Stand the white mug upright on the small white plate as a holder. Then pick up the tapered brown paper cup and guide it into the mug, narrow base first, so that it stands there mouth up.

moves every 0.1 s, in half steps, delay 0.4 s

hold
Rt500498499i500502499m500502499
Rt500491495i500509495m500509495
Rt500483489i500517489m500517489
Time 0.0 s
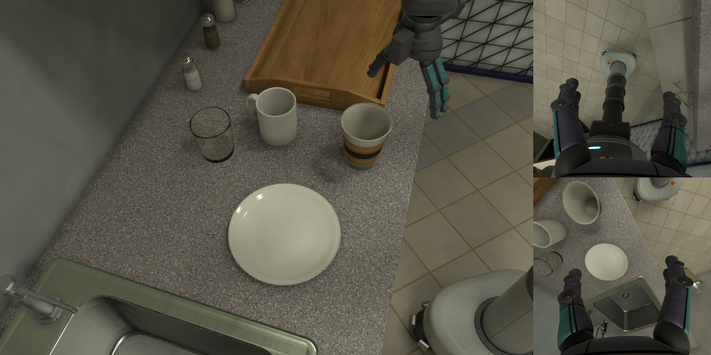C555 R536599345500600500569500427083t500450596i508549597m492549597e591553340 L597613289500600500432500573083t500550596i508451597m492451597e644569260

Rt500480485i500521485m500521485
Rt500485487i500516487m500516487
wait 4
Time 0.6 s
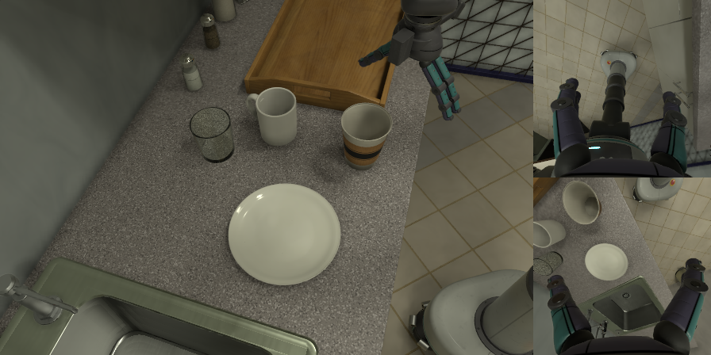C555 R536599345500600500569500427083t500432584i508567585m492567585e591553340 L597613289500600500431500573083t500550596i508451597m492451597e644569260

R499500501500498500500t500503503i500499500m500499500
R495500506500496500500t500504504i500498501m500498501
R486500517500488500500t500504504
R477500528500480500500t500504503
R465502541500470500500
R455508551500462500500t500502502
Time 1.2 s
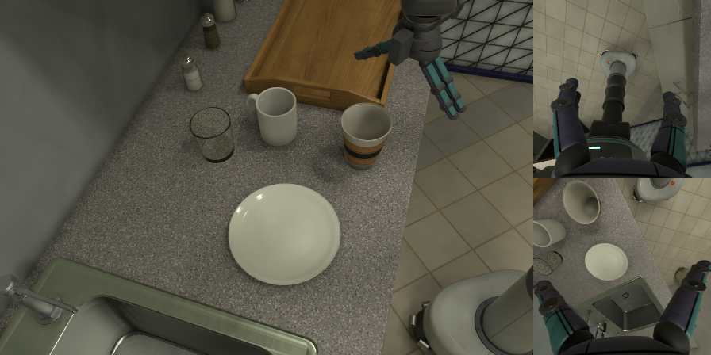C555 R536599345500600500569500428083t500429580i508569584m492569584e591553341 L597613289500600500431500573083t500550596i508451597m492451597e644569260

R451522558500458500500t500502502i500504496m500504496
R451536558503456500500t500514509i500496503m500496503
R450550557507456498500t500502501i500504496m500504496
R450558557514456497500i500503497m500503497e445546547
R448562556528456493500e446554549
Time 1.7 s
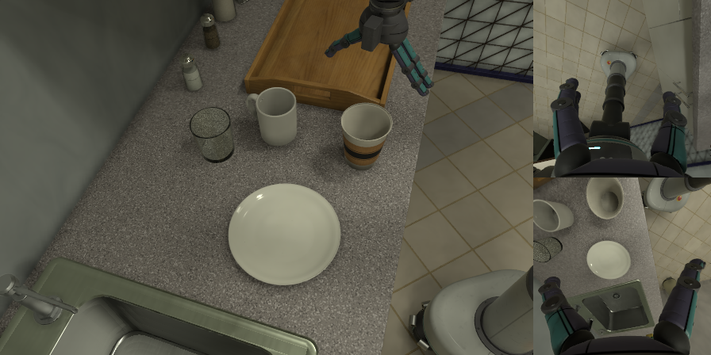C555 R528600354500600500583500444083t500433584i508566587m492566587e584555349 L597613289500600500431500573083t500550596i508451597m492451597e644569260

R448564556539456493500e450562541
R448564556548456498500e457562531
R451564555554456501500e467558521
R452564554558458505500t500510507i500501499m500501499e472552504
R454564553557460509500t500526512i500490507m500490507
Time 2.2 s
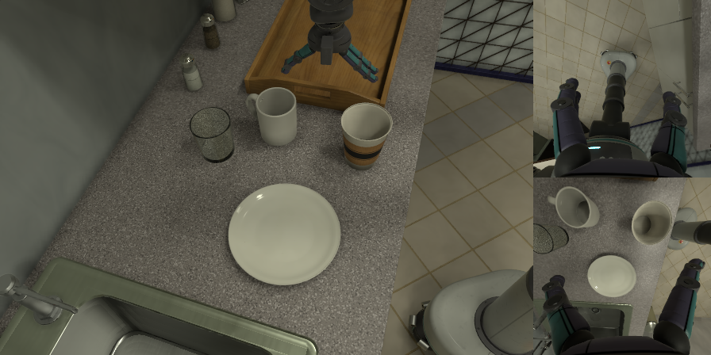C555 R515613369502599512598500482083t500436587i508566587m492566587e569565361 L597613289500600500431500573083t500550596i508451597m492451597e644569260

R461562545554462512500t500498499i500505496m500505496
R467560538551468515500i500505495m500505495
R476554529544476517500
R482544519536484514500
R490532510527490512500
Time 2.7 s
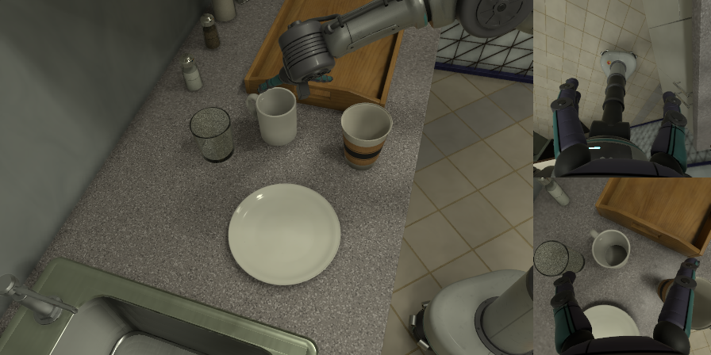C555 R500632386485579559597500524083t500450595i508561591m492561591e560580365 L597613289500600500431500573083t500550596i508451597m492451597e644569260

R496522504519496509500
R500512503t500510506i500501499m500501499
R501506501504500501500t500527512i500490507m500490507
Rt500544510i500476512m500476512
Rt500490493i500507493m500507493
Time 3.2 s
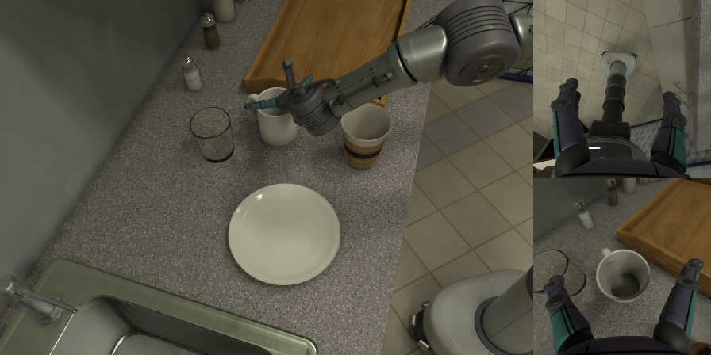C555 R495644392465553578591500541083t500436587i508565587m492565587e557591356 L597613289500600500431500573083t500550596i508451597m492451597e644569260

Ri500513490m500513490
Rt500472488i500513490m500513490
Rt500491495i500503497m500503497
Rt500496498i500502497m500502497
Rt500498499
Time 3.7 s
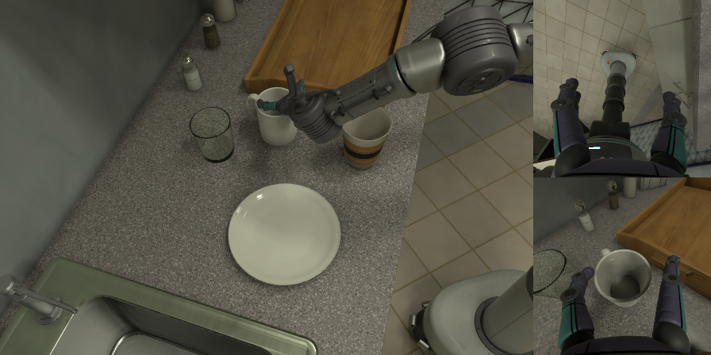C555 R495645392465550579591500541076t500464598i508551597m492551597e557594354 L597613289500600500431500573083t500550596i508451597m492451597e644569260

Ri500503496m500503496
Ri500503496m500503496
Ri500503497m500503497
Ri500503497m500503497
Ri500503497m500503497
Ri500503497m500503497
Ri500503497m500503497
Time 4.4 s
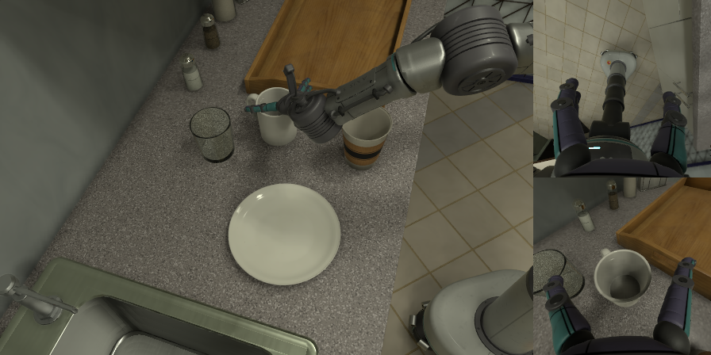C555 R495645392465550579591500541083t500435586i508561591m492561591e557594354 L597613289500600500431500573083t500550596i508451597m492451597e644569260

Ri500503497m500503497
Ri500503497m500503497
Ri500503497m500503497
Ri500503497m500503497
Ri500503497m500503497
Ri500503497m500503497
Ri500503497m500503497
R499502501501498501500i500503497m500503497
R496508507503496503500i500503497m500503497
R495522512504496504500i500503497m500503497
R492538514504494504500i500503497m500503497
R495546512506496503500i500503497m500503497
R497544506i500503497m500503497
R499532501i500503497m500503497
R500518500i500503497m500503497
R500508500i500503497m500503497
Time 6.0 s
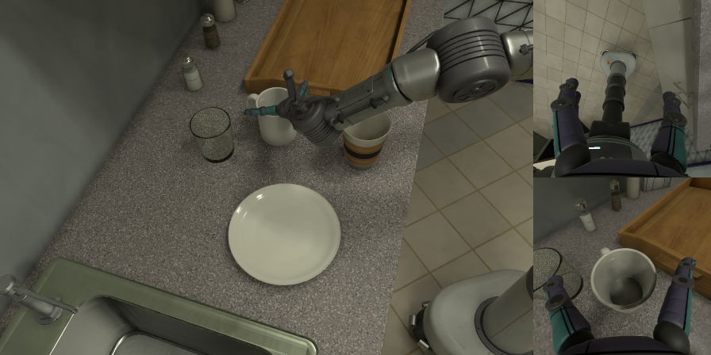C555 R494650394461546579590501544083t500435586i508561591m492561591e556599354 L597613289500600500431500573083t500550596i508451597m492451597e644569260

Ri500503497m500503497
Ri500503497m500503497
Ri500503497m500503497
Ri500503497m500503497
Ri500503497m500503497
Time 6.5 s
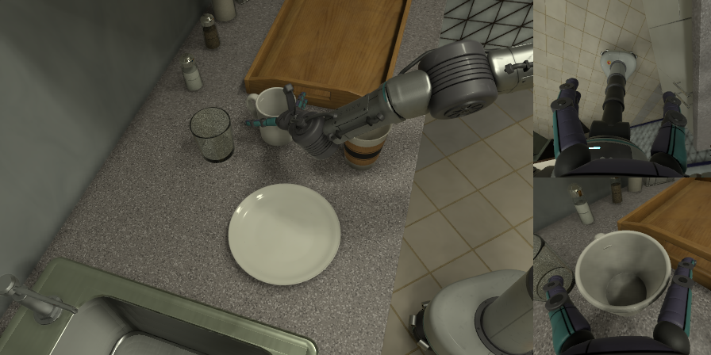C555 R493657395460545580590500544083t500435586i508561591m492561591e556607355 L597613289500600500431500573083t500550596i508451597m492451597e644569260

Ri500503497m500503497
Ri500503497m500503497
Ri500503496m500503497
Ri500503495m500503497
Ri500503494m500503497
Rt500499499i500505492m500505495
Rt500503502i500507493m500508493
Rt500504503i500505495m500507494
R501500501t500505503
Rt500505503
Rt500504503
Rt500504503
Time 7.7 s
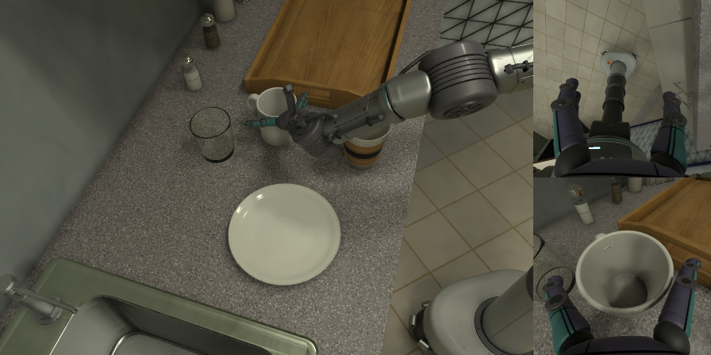C555 R493657395460545580590500544083t500435586i508565588m492563589e556607355 L597613289500600500431500573083t500550596i508451597m492451597e644569260

Rt500504503i500507493m500506494
Rt500505503
Rt500505503
hold
Rt500503502
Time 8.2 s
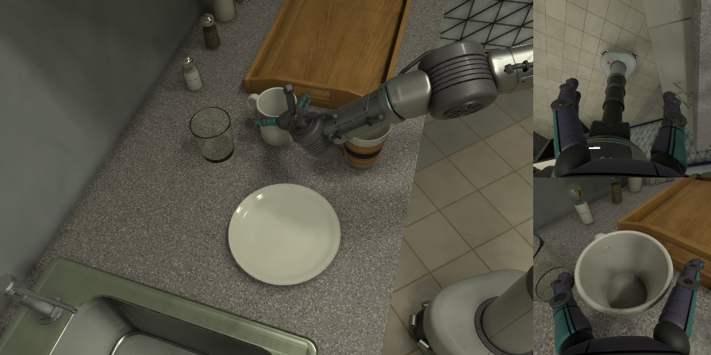C555 R493657395460545580590500544083t500442591i508566587m492567586e556607355 L597613289500600500431500573083t500550596i508451597m492451597e644569260

Rt500503501
Rt500503501
hold
hold
hold
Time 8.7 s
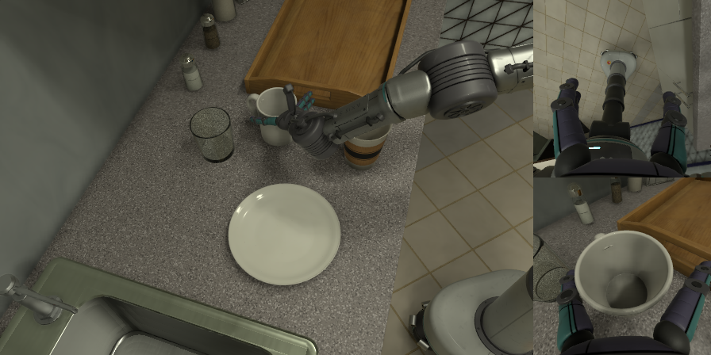C555 R493657395460545580590500544083t500448595i508571582m492572580e556607355 L597613289500600500431500573083t500550596i508451597m492451597e644569260

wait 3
Rt500499499i500500501m500499501
Rt500505502i500497503m500496504
Rt500498500i500498502m500497503
Rt500499500i500496503m500495504
Rt500499499m500496503
Rt500501500i500496503m500495503
Rt500499500i500495503m500495503
Rt500499500i500495503m500495504
Ri500495503m500495504
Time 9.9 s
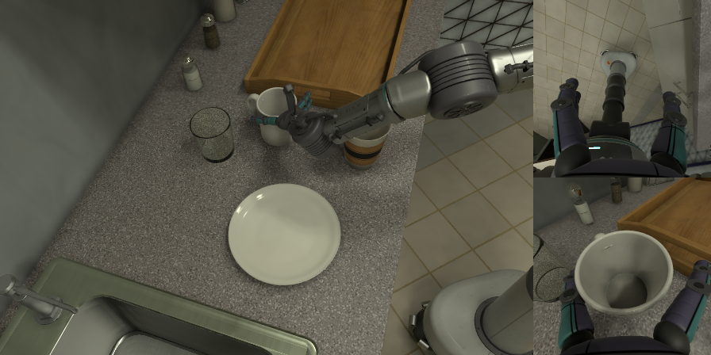C555 R493657395460545580590500544083t500451596i508568585m492568585e556607355 L597613289500600500431500573083t500550596i508451597m492451597e644569260

Rt500501500i500495504m500495504
Ri500495503m500495503
Ri500496503m500494503
Ri500495503m500494503
Rm500496503
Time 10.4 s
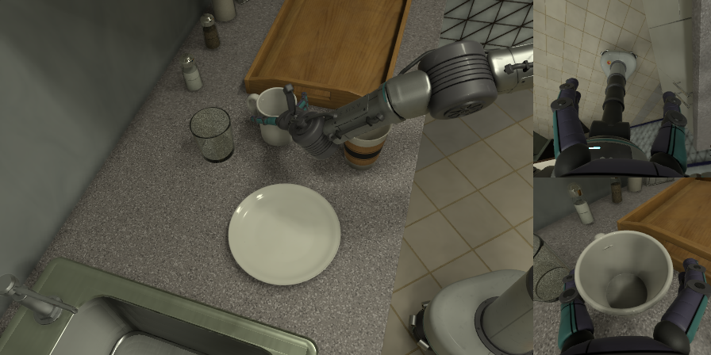C555 R493657395460545580590500544083t500450596i508562589m492561589e556607355 L597613289500600500431500573083t500550596i508451597m492451597e644569260

Ri500496503m500497502
Rt500495498i500496503m500496503
Ri500496503m500495502
Ri500494502m500494501
Ri500492501m500494500
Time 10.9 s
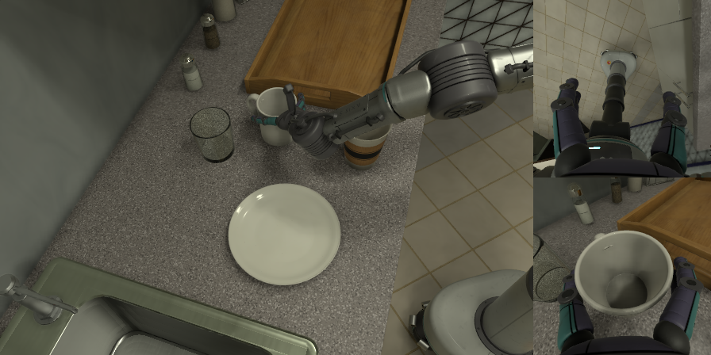C555 R493657395460545580590500544083t500451596i508555593m492554594e556607355 L597613289500600500431500573083t500550596i508451597m492451597e644569260

Ri500498500m500495500
Ri500502500m500495500
Rm500494500
Rm500494500
Rm500494500
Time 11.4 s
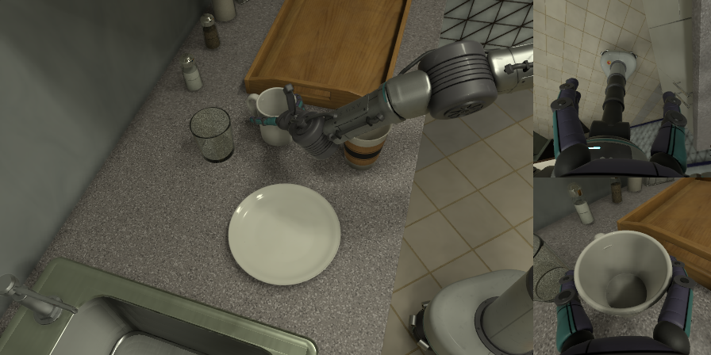C555 R493657395460545580590500544083t500447594i508548597m492546597e556607355 L597613289500600500431500573083t500550596i508451597m492451597e644569260

Rt500505502i500499500m500498500
Rt500512504i500494502m500494501
Rt500518506i500489504m500489502
Rt500518505i500487504m500484501
Rt500514504i500489503m500480501
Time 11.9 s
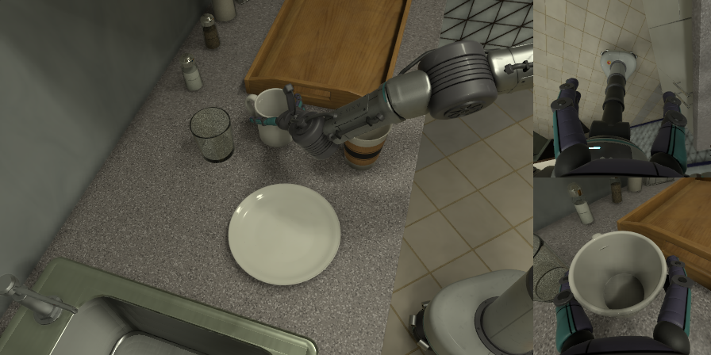C555 R493657395460545580590500544083t500446594i508550597m492539596e556607355 L597613289500600500431500573083t500550596i508451597m492451597e644569260

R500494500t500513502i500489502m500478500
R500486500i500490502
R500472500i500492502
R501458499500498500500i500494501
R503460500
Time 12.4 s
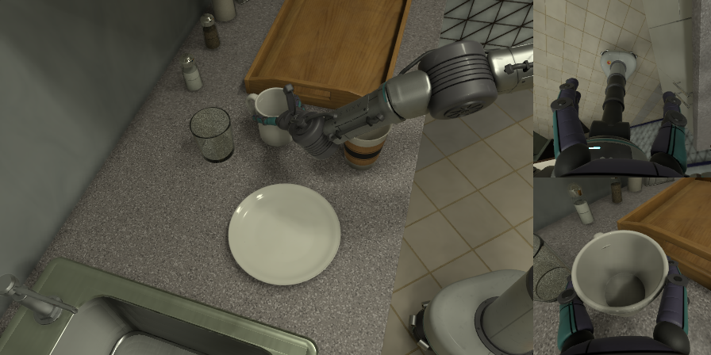C555 R493657395460545580590500544076t500454597i508543599m492540597e556607355 L597613289500600500431500573083t500550596i508451597m492451597e644569260

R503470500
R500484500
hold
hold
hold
